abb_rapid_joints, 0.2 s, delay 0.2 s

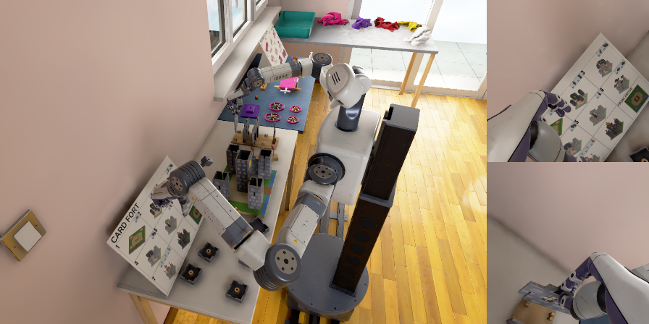R joints 110 54 -110 97 79 -54 38, 632 -261 183, 0 0 -100, 98 19 0, 0, tips 14 37 125, 24 50 126, 7 54 125, -10 42 56, -22 42 51. L joints 95 91 -67 105 93 -80 7, 463 479 297, 0 0 -100, -99 13 0, 74, tips 15 -3 124, 24 -91 126, 7 -91 125, -10 -40 66, -21 -39 59. Torso joints 557. Base. Camera -45 977 1060, 35 -67 -65, -90 -44 -2
T_ROB_R: MoveAbsJ [109.7,53.6,-110.1,96.8,78.9,-53.6,38.2], vmax, fine, tool0;
T_ROB_R: g_MoveTo 0.0;
T_ROB_R: Set_thumb [14.1,37.5,124.5];
T_ROB_R: Set_index [23.5,50.2,125.6];
T_ROB_R: Set_middle [6.6,54.1,124.8];
T_ROB_R: Set_ring [-10.2,42.1,56.3];
T_ROB_R: Set_little [-22.0,41.5,51.2];
T_ROB_L: MoveAbsJ [94.9,91.2,-67.3,105.0,92.7,-79.8,7.1], vmax, fine, tool0;
T_ROB_L: g_MoveTo 73.7;
T_ROB_L: Set_thumb [15.0,-2.6,124.3];
T_ROB_L: Set_index [23.5,-91.3,125.5];
T_ROB_L: Set_middle [6.6,-91.3,125.4];
T_ROB_L: Set_ring [-9.7,-39.7,66.1];
T_ROB_L: Set_little [-21.4,-38.7,59.2];
Set_torso [556.7];
Set_base [0.0,0.0,0.0];

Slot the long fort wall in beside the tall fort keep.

T_ROB_R: MoveAbsJ [115.3,51.5,-106.5,96.4,84.1,-61.2,37.5], vmax, fine, tool0;
T_ROB_R: Set_thumb [18.1,49.5,121.5];
T_ROB_R: Set_index [22.8,49.2,124.6];
T_ROB_R: Set_middle [6.2,50.5,123.2];
T_ROB_R: Set_ring [-10.2,43.0,56.0];
T_ROB_R: Set_little [-21.6,41.5,51.1];
T_ROB_L: MoveAbsJ [94.8,91.3,-67.4,105.1,92.7,-79.5,7.1], vmax, fine, tool0;
T_ROB_L: g_MoveTo 73.6;
T_ROB_L: Set_thumb [15.1,-2.3,124.2];
T_ROB_L: Set_index [23.5,-91.5,125.5];
T_ROB_L: Set_middle [6.6,-91.5,125.5];
T_ROB_L: Set_ring [-9.7,-39.7,66.2];
T_ROB_L: Set_little [-21.3,-38.8,59.1];
Set_torso [558.1];
Set_base [0.0,-0.1,0.0];
